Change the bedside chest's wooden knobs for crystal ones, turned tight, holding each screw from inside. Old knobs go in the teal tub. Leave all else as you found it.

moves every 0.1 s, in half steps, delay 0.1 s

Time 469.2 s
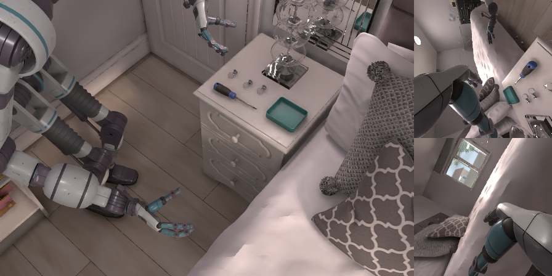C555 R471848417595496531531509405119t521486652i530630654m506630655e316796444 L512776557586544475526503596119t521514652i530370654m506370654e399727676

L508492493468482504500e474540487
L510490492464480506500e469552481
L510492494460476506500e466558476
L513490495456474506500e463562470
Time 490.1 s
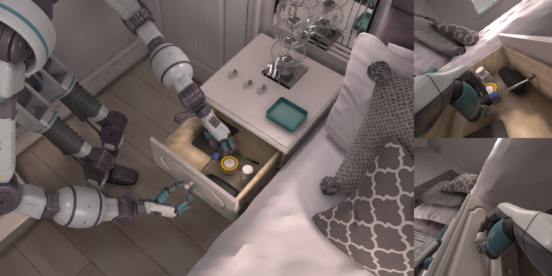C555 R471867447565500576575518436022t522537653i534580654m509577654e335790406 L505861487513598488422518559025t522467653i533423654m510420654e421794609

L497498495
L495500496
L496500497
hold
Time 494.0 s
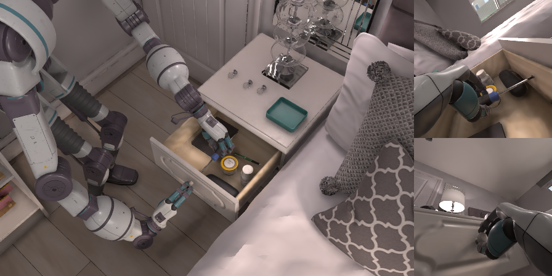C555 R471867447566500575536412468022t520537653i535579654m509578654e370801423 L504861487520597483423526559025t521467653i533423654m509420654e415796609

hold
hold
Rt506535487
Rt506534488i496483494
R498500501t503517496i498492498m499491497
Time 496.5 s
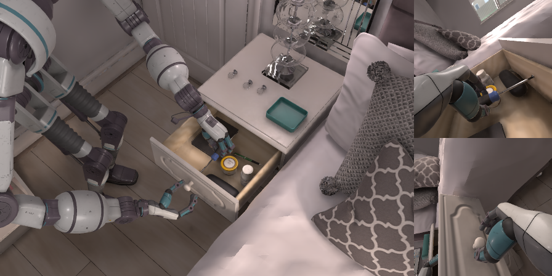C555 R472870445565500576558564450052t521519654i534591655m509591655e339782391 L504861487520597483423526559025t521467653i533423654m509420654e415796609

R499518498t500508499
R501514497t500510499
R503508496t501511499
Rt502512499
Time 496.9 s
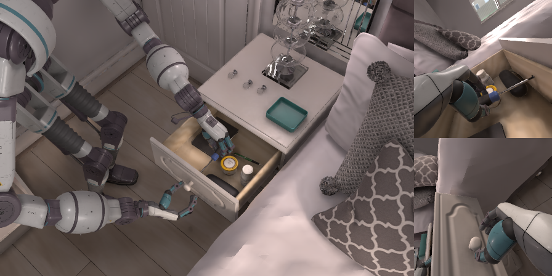C555 R472872446565500576558564450051t519520653i534591655m509591655e340783392 L504861487520597483423526558025t521467653i534423654m510420654e415796609

Rt503512499
Rt504512499
Rt506512499
Rt506512498
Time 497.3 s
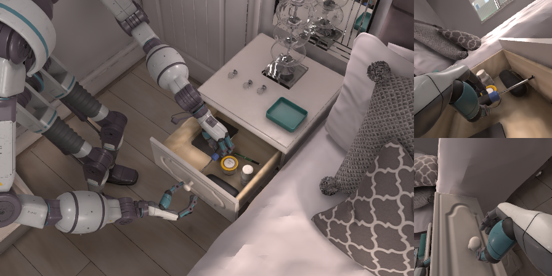C555 R472873446565500576559564450049t518523653i534591655m509591655e340783392 L504861487520597483423526558025t521467653i534423654m510420654e415796609

Rt507512498
hold
Rt508511499
hold
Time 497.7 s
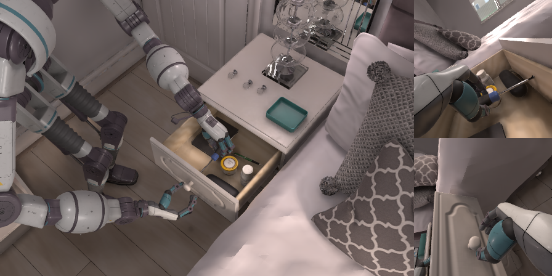C555 R471873446565500576559564450047t518524653i534591655m509591655e340783392 L504861487520597483423526558025t521467653i534423654m510420654e415796609

R508506489t509511499
R513516486t509512499
R519518480t510512499
R524510477t510512499
R528498476t510508499
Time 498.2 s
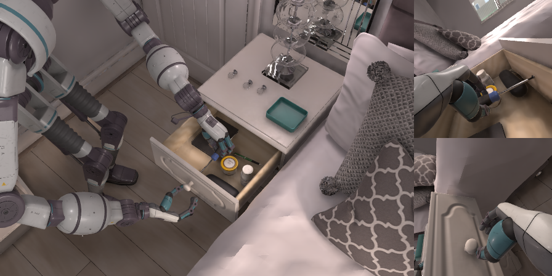C555 R473876444565501576559564450040t519531652i534591655m509591655e344784392 L504861487520597483423526558025t521467653i534423654m510420654e415796609

R526490481t509500500
R520484487t505495501
R511480491t501493501
R506474494t499492501
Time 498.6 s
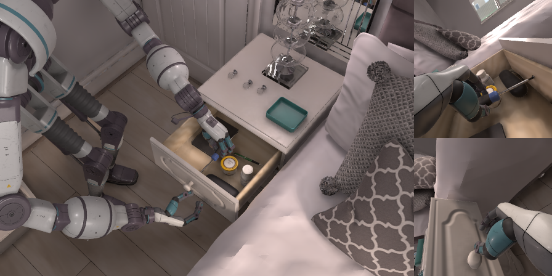C555 R478874440565500576558564450036t529535652i534591655m509591655e347782389 L504861487520597483423526558025t521467653i534423654m510420654e415796609

R500474500t497491501
R492476507t496492501
R486480512t494491501
R479488516t493492501
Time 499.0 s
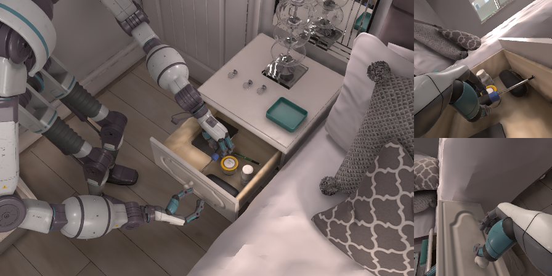C555 R477868440565500576558564450043t528528653i534591655m509591655e343781388 L504861487520597483423526558025t521467653i534423654m510420654e415796609

R477496520t492492501
R477508520t491495500
R479516516t491499499
R485524510t492503499
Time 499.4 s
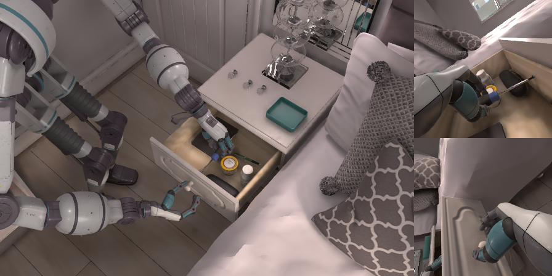C555 R474868444565500576558565450054t523518654i534591655m509591655e339781390 L504861487520597483423526558025t521467653i534423654m510420654e415796609

R491528505t495506499
R499528498t498507499
R507526492t501508500
R514522488t503509500
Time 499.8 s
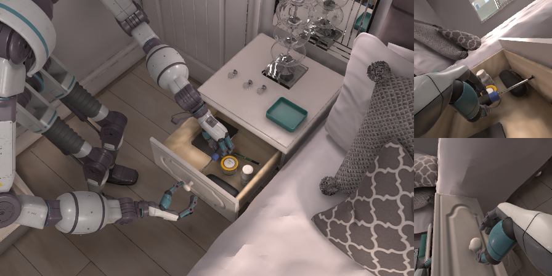C555 R472873445565500576558564450052t515519653i534591655m509591655e342783392 L504861487520597483423526558025t521467653i534423654m510420654e415796609

R520514482t505509500
R523504480t507508500
R525494479t508505500
R521482484t510502500
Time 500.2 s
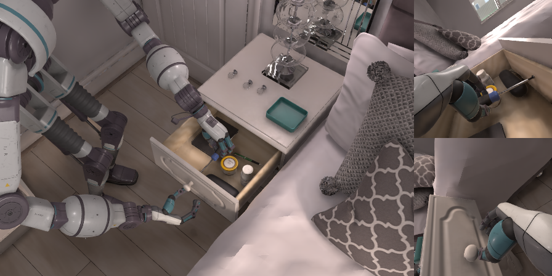C555 R476876441565500576559564450040t516531652i534591655m509591655e347783390 L504861487520597483423526558025t521467653i534423654m510420654e415796609

R515474490t509497501
R508472498t508493501
R500472504t505491502
R491474509t502490502
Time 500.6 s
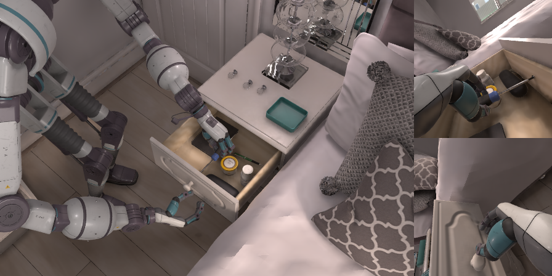C555 R479871439565500576558564450039t527532652i534591655m509591655e346781388 L504861487520597483423526558025t521467653i534423654m510420654e415796609

R486478512t498489502
R480488518t496490501
R477496520t494492500
R476508518t493496500
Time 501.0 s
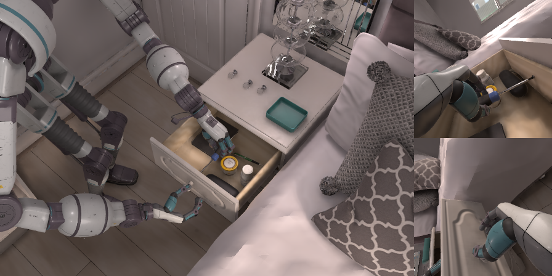C555 R476867442565500576558564450049t528522654i534591655m509591655e341781389 L504861487520597483423526558025t521467653i534423654m510420654e415796609

R479516516t493499499
R486522512t493503499
R492528507t494506499
R499528498t496507499 Lt504461485m498516494
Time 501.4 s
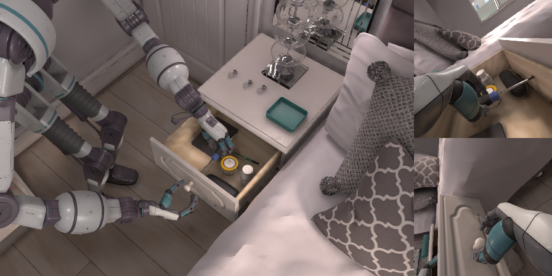C555 R472870445565500576558564450054t520517653i534591655m509591655e340782391 L504861487520597483423526558025t521467653i534423654m510420654e415796609

R505528493t499509499
R513522486t502510500
R520514482t504510500
R523504480t506509500
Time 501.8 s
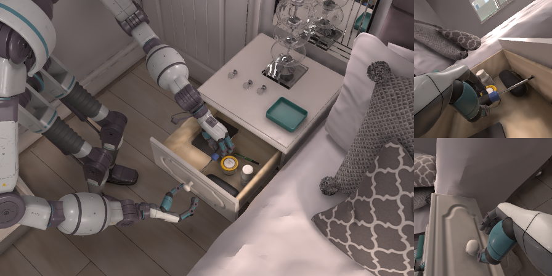C555 R474876443565500576559564450048t514524653i534591655m509591655e345784391 L504861487520597483423526558025t521467653i533423654m509420654e415796609

R525494479t509506500
R521484484t510502500
R517476489t510497501
R507470496t508493502
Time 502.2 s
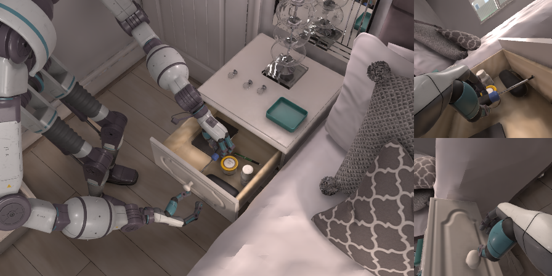C555 R478874439565500576559564450037t521534652i534591655m509591655e348782389 L504861487520597483423526559025t521467653i533423654m509420654e415796609

R499470503t505491502
R491474509t502490502
R487480514t498489501
R480488518t496491501
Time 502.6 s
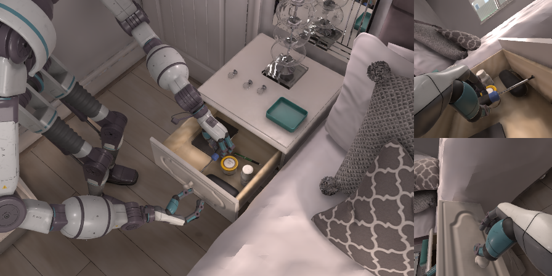C555 R478869440565500576558564450043t528528653i534591655m509591655e344780388 L504861487520597483423526559025t521467653i533423654m509420654e415796609

R477496520t494493500
R476508518t494496500
R479516516t493499500
R483524511t493502499
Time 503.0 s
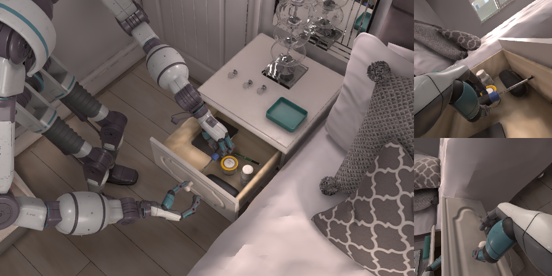C555 R474868444565500576558564450053t525518654i534591655m509591655e340781390 L504861487520597483423526559025t521467653i533423654m509420654e415796609

R490526508t494505499
R497520502t496507499
Rt498508499
Rt501509499
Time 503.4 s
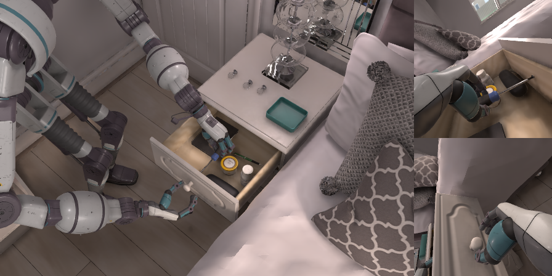C555 R472872445565500576558564450053t518518653i534591655m509591655e340783392 L504861487520597483423526559025t521467653i533423654m509420654e415796609

Rt502509500
Rt504510500
hold
Rt505509499
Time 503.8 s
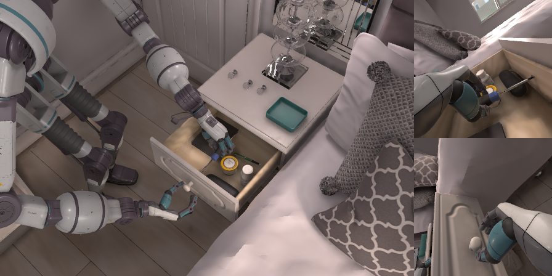C555 R472872445565500576558564450049t517522653i534591655m509591655e340783392 L504861487520597483423526559025t521467653i533423654m509420654e415796609

Rt506509499
Rt507510499
R503506494t507510499
R505512493t508510499
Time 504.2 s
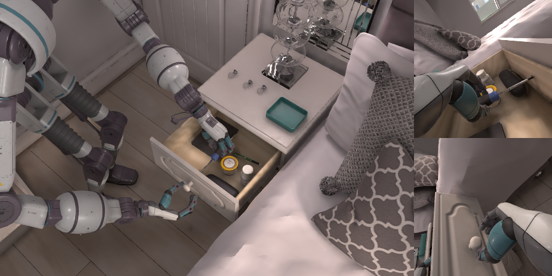C555 R472872446565500576559564450049t518523653i534591655m509591655e340783392 L504861487520597483423526559025t521467653i533423654m509420654e415796609

R508514489
R509512488t508511499
R513508486t509511499
R513504486
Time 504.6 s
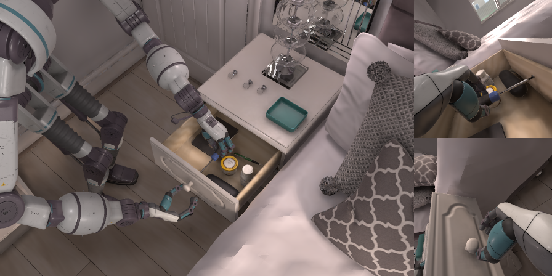C555 R472876445565500576559564450045t518526653i534591655m509591655e343784392 L504861487520597483423526559025t521467653i533423654m509420654e415796609

R515500485t510506499
R513498486t510501500
R514496488t509496501
R514496492t507492502
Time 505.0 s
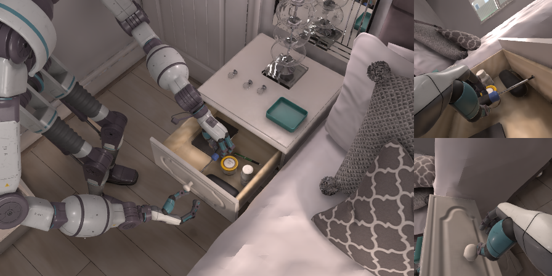C555 R475876442565500576559564450034t524537651i534591655m509591655e346783391 L504861487520597483423526559025t521467653i533423654m509420654e415796609

R512494493t505489502
R510492494t502488502
R509488495t500486502
R506488499t498486502
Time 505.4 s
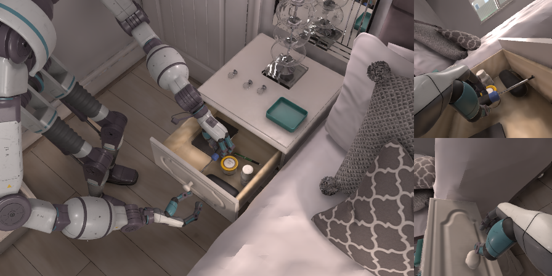C555 R478875439565500576559564450039t528532652i534591655m509591655e348782389 L504861487520597483423526559025t521467653i533423654m509420654e415796609

R504488500t497486502
R504486503t496486501
R500484504t495485501
R497484506t494485501
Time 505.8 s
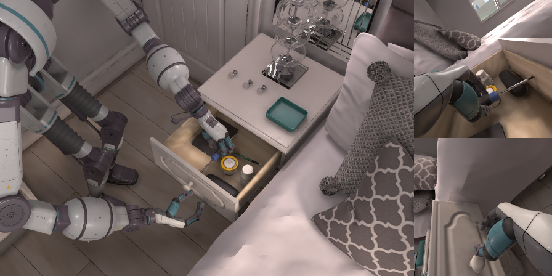C555 R479873438565500576558564450043t527529653i534591655m509591655e348781387 L504861487520597483423526559025t521467653i533423654m509420654e415796609

R495486507t493485500
R492488511t491487500
R491492512t490490500
R488492511t490494500
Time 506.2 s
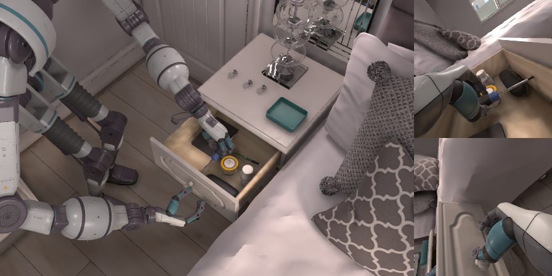C555 R479869439565500576558565451052t526519654i534591655m509591655e346780387 L504861487520597483423526559025t521467653i533423654m509420654e415796609

R487494510t490498499
R485496510t491502499
R485498510t492505499
R484502509t494507499
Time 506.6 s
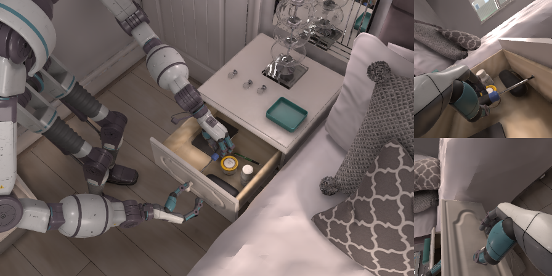C555 R477867441565500576558565450056t520515654i534591655m509591655e342780388 L504861487520597483423526559025t521466653i533423654m509420654e415796609

R485504510t495508499
R487506510t496509499
R486508508t496510499
R485510506t497511499
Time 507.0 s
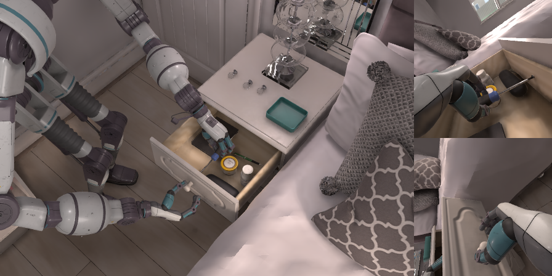C555 R475867443565500576558564450054t519518653i534591655m509591655e340781389 L504861487520597483423526559025t521466653i533423654m509420654e415796609

R487514505t497511499
R490516506t498512499
R492516502t499513498
R496518500t500513498
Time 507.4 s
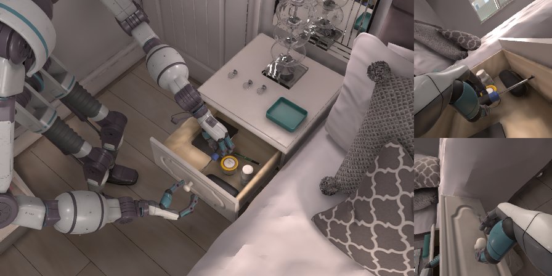C555 R472869445565500576558564450050t517521653i534591655m509591655e339781390 L504861487520597483423526559025t521466653i533423654m509420654e415796609

R499518498t502513498
R500516496t504513499
R500510496t506512499
Rt507512499
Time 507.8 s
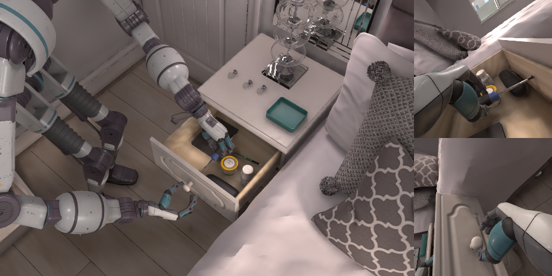C555 R471872445565500576559564450047t515524653i534591655m509591655e340782391 L504861487520597483423526559025t521467653i533423654m509420654e415796609

R502502495t508511499
Rt509511499
Rt508508500i500498500m500498500
R502492495t505507500i500495500m500495500
